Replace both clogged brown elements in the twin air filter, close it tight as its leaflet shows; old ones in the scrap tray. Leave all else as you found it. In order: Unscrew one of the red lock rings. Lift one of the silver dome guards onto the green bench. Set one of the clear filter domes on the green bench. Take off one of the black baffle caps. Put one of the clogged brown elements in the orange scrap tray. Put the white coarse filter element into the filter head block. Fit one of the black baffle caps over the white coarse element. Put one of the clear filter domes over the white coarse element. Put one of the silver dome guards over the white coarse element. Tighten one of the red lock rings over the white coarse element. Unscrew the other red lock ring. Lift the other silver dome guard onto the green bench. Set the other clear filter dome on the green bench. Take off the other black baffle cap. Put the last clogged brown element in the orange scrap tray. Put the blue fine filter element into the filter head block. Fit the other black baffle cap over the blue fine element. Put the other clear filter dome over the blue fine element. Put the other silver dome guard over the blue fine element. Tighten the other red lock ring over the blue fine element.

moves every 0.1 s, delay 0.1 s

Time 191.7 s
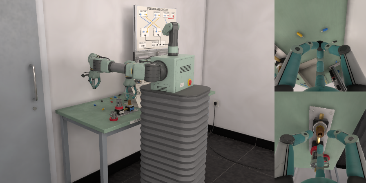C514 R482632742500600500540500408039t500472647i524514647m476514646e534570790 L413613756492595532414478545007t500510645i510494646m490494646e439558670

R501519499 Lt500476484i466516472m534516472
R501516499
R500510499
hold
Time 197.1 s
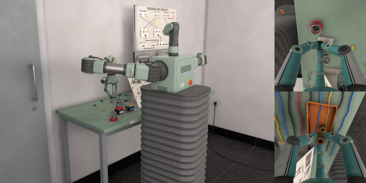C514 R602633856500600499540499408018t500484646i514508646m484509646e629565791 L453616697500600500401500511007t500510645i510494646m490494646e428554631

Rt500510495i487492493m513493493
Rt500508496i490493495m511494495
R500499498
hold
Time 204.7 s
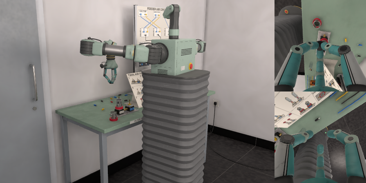C514 R556592794500600500595500467039t500472647i524514647m476514646e627537793 L452590697500600500401500511007t500510645i510494646m490494646e428528631

hold
hold
hold
hold
B497498502
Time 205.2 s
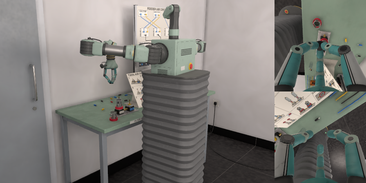C514 R556592794500600500594500467039t500472647i524514647m476514646e627538793 L452590697500600500401500511007t500510645i510494646m490494646e428528631

B494496504
B491493506
B489491508
R502498499 B485489510
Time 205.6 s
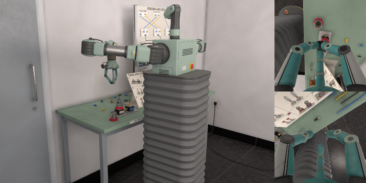C514 R558592794500600500595500469039t500472647i524514647m476514646e629537794 L456590695500600500400500509007t500510645i510494646m490494646e432528629

B483487512
B480484514
B477482517
B474480519
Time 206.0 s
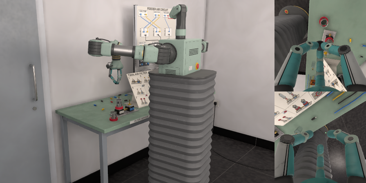C514 R562592794500600500596500472039t500472647i524514647m476514646e632537796 L463590692500600500400500506007t500510645i510494646m490494646e441528625

B472478520
B470476521
B467474523
B465472526
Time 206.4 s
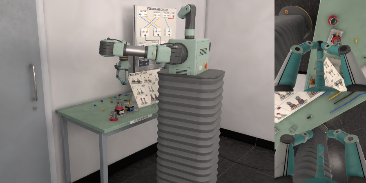C514 R571592795500600500598500479039t500472647i524514647m476514646e641537802 L479590686500600500400500499007t500510645i510494646m490494646e463528618

B462470528
B460469529
B458467530
B456465532
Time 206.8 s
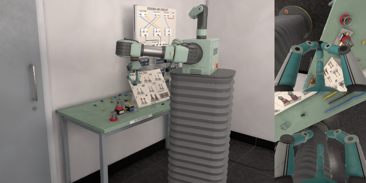C514 R581592797500600500599500487039t500472647i524514647m476514646e650537809 L498590680500600500400500491007t500510645i510494646m490494646e488528611

B454463533
B452461534
B450460536
B448458538
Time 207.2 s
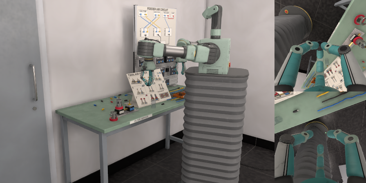C514 R593592800500600500600500497039t500472647i524514647m476514646e660537819 L522590675500600500402500481007t500510645i510494646m490494646e519528605

B447457538
B446456539
B445455540
Lt499480488 B443454542
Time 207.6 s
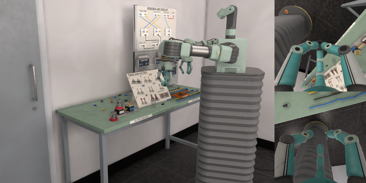C514 R604592804500600500600500507039t500472647i524514647m476514646e668538828 L546590673500600500404500471007t500510645i510494646m490494646e545528603

B442453542
B441452543
B440451543
B440451544
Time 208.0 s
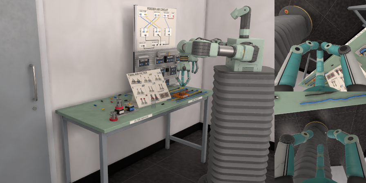C514 R618592810500600500598500519039t500472647i524514647m476514646e678538843 L576590674500600500409500459007t500511645i510494646m490494646e583528604

B439450544
B439450545
B438449545
B438449545
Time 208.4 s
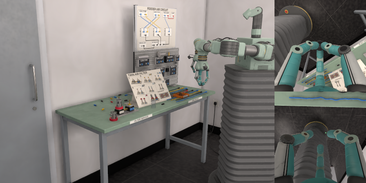C514 R631592819500600500595500531039t500472647i524514647m476514646e687538859 L607590679500600500415500448007t500511645i510494646m490494646e623528610

B438449545
B438449545
B438449545
B439450545
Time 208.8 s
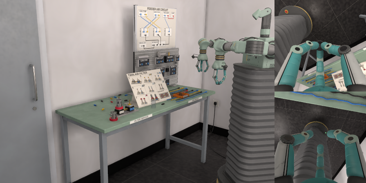C514 R644592832500600500589500545039t500472647i524514647m476514646e694538881 L642590689500600500423500436007t500511645i510494646m490494646e672528626

B439450545
B439451544
L501499500 B440451544
B441452543
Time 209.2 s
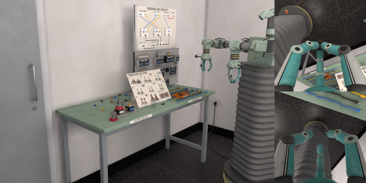C514 R655592844500600500583500556039t500472647i524514647m476514646e698538899 L671590702500600500432500427007t500511645i510494646m490494646e709528643

B442453542
B443454541
B444454541
B446455540
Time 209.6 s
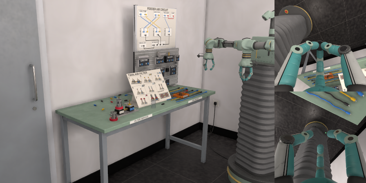C514 R663592856500600500575500566039t500472647i524514647m476514646e699538916 L696590717500600500441500419007t500511645i510494646m490494646e741528663

B447457539
B448459537
B450460536
B452461535
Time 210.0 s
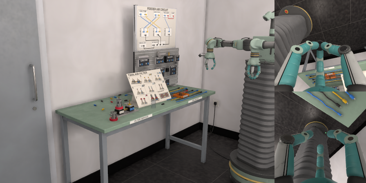C514 R669592868500600500568500574039t500472647i524514647m476514646e698538932 L717590734500600500451500413007t500511645i510494646m490494646e767528685

B454462534
B455464532
B457466530
B459468529
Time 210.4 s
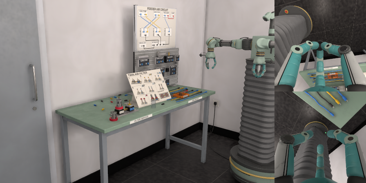C514 R673592879500600500560500580039t500472647i524514647m476514646e696538945 L733590750500600500459500409007t500511645i510494646m490494646e788528706

B462470528
B464472526
B467474524
B469476522
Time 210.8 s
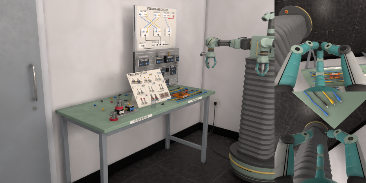C514 R675592887500600500555500584039t500472647i524514647m476514646e694538953 L744590762500600500465500406007t500511645i510494646m490494646e800528720

B472477520
B474479518
B477482517
B479485515
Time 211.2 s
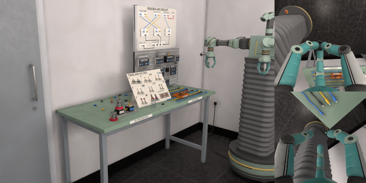C514 R676592894500600500550500587039t500472647i524514647m476514646e691538962 L752590774500600500471500404007t500511645i510494646m490494646e812528735

B482486513
B485488511
B488491509
B491493506
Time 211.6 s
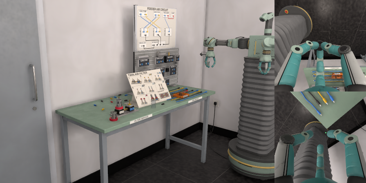C514 R677592898500600500547500588039t500472647i524514647m476514646e689538967 L758590781500600500474500403007t500511645i510494646m490494646e819528745

B494495504
B497497502
hold
hold
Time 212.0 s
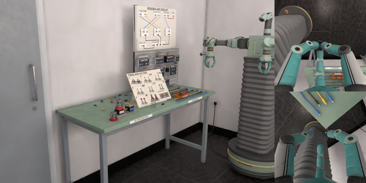C514 R677592900500600500546500589039t500472647i524514647m476514646e689538969 L759590783500600500475500403007t500511645i510494646m490494646e821528749

hold
hold
hold
hold
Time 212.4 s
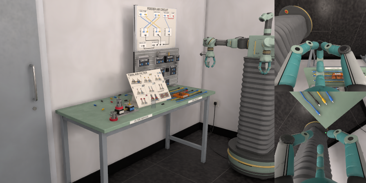C514 R677592900500600500546500589039t500472647i524514647m476514646e689538969 L759590783500600500475500403007t500511645i510494646m490494646e821528749

hold
hold
hold
hold
R503499500
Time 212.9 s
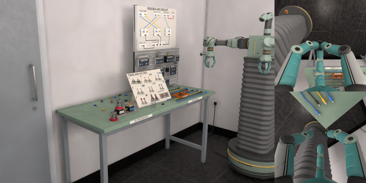C514 R677592900500600500546500589039t500472647i524514647m476514646e689538969 L759590783500600500475500403007t500511645i510494646m490494646e821528749

R505500500500500499500
R507501499499499497500
R509502498499499495500
R512503496498499494500
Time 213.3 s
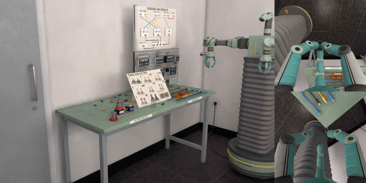C514 R679593899502600500545499589039t500472647i524514647m476514646e689538969 L759590783500600500475500403007t500511645i510494646m490494646e821528749

R515504495498499492500
R518504494498498491500
R520504494497498489500
R523505493496498487500
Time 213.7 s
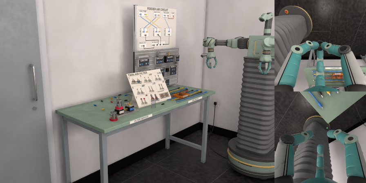C514 R684595898512599498544497590039t500472647i524514647m476514646e688538969 L759590783500600500475500403007t500511645i510494646m490494646e821528749

R526505492496499486500 Lt499481488i465515470m536515470
R528504491496499484500
R530503490495500483500
R532502489494500481500
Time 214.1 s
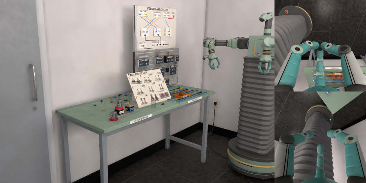C514 R691596895526596494542495591039t500472647i524514647m476514646e688539968 L759590783500600500475500403007t500511645i510494646m490493646e821528749

R534500487493501480500
R535498486493503479500
R536495485493504478500e498509497 Le499501499
R536493483493505476500
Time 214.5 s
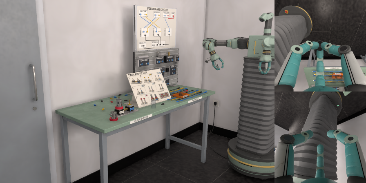C514 R702597891546588487542492590039t500472647i524514647m476514646e688540968 L759590783500600500475500403007t500511645i510494646m490493646e821528749

R535490482492507475500
R533487480492509474500
R530484478492511473500
R527481476492513472500
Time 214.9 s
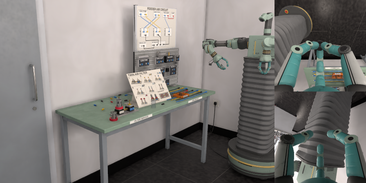C514 R714593884569568474546486587039t500472647i524514647m476514646e688543967 L759590783500600500475500403007t500511645i510494646m490493646e821528749

R522479474493515471500e500512497
R517478473494517470500e500513498
R511478472495519470500e501514499
R504478471496521470500e501513499
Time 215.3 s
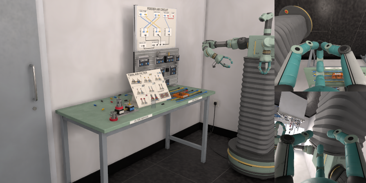C514 R720586876580544459554478581039t500472647i524514647m476514646e688545967 L759590783500600500475500403007t500511645i510494646m490493646e821528749

R497480470498524469500e502513500
R489483469499526469500
R481487469501528469500
R474493470503529470500
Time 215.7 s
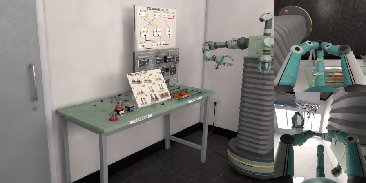C514 R718579864575513435563457564039t500472647i524514647m476514646e689549968 L759590783500600500475500403007t500511645i510494646m490493646e821528749

R468500470505530470500e503516500
R463509470507532471500e505521501
R460518468508533472500
R460528467509534476500
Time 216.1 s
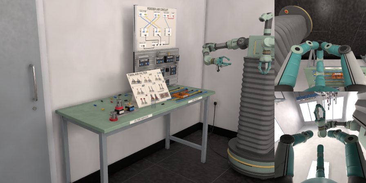C514 R705580854550497414563433539039t500472647i524514647m476514646e690555968 L759590783500600500475500403007t500511645i510494646m490493646e821528749

R466534466510532481500
R475537465510528487500e509546490
R484535465510524493500
R491531465509521498500
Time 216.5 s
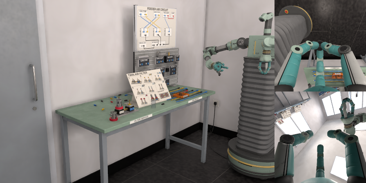C514 R694592842520500402558419512039t500472647i524514647m476514646e692567965 L759590783500600500475500403007t500511645i510494646m490493646e821528749

R496525466508519502500
R499521468508517504500
R499517470509516505500
R499515474510516506500e521550475
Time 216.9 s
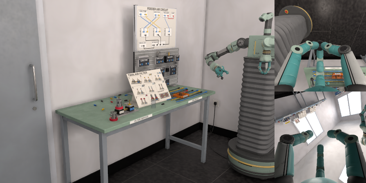C514 R692599833503508400560420496039t500472647i524514647m476514646e696580961 L759590783500600500475500403007t500511645i510494646m490493646e821528749

R498514478510515505500e524549475
R498514483511515504500e528548474
R498514488511514503500e530545474
R498514492512514503500e531542474
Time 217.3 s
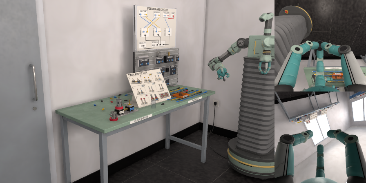C514 R691605825484520403561425474039t500472647i524514647m476514646e706599952 L759590783500600500475500403007t500511645i510494646m490493646e821528749

R499515497513513502500e532539474
R499515501514513501500e533536473
R499516504514512500500e535533473
R500517508514512499500e536531473
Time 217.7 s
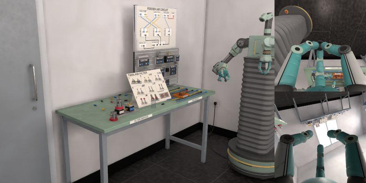C514 R690611825471533410557431456039t500472647i524514647m476514646e716611944 L759590783500600500475500403007t500511645i510494646m490493646e821528749

R501517511515511499500e536528474
R503517514515510499500e536526474
R504517516515509498500e536523475
R505517518515508498500e535521475
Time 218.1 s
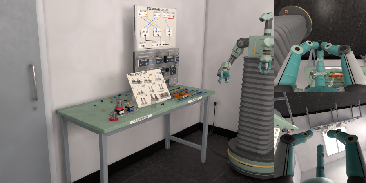C514 R689616828463545419551438441039t500472647i524514647m476514646e725618939 L759590783500600500475500403007t500511645i510494646m490493646e821528749

R505518520515507497500e535518476
R506517522515506497500e534516476
R508516522514506496500e533513477
R509516523514505496500e531511478
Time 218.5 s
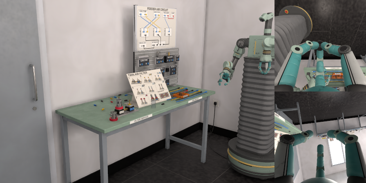C514 R691623835458561432544448427039t500472647i524514647m476514646e739625930 L759590783500600500475500403007t500511645i510494646m490493646e821528749

R510515523514505496500e530509479
R510514523513504496500e528508480
R510513522512503497500e527507481
R510512521511502497500e525506482
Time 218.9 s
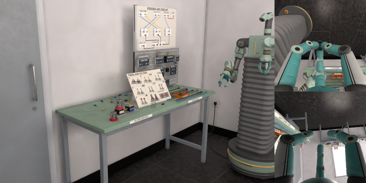C514 R694629843458571443538457418039t500472647i524514647m476514646e749628925 L759590783500600500475500403007t500511645i510494646m490493646e821528749

R510512521511502497500e523504483
R510510520510502497500e521503484
R510509518509502497500e519502485
R509508517508502497500e517501486
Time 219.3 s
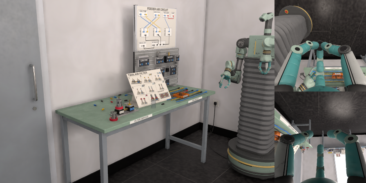C514 R697633849460578453535465413039t500472647i524514647m476514646e756629920 L759590783500600500475500403007t500511645i510494646m490493646e821528749

R508507515508501497500e514501488
R508506514507501497500e512500489
R507504512506500498500e510500491
R506503510504500498500e508500492
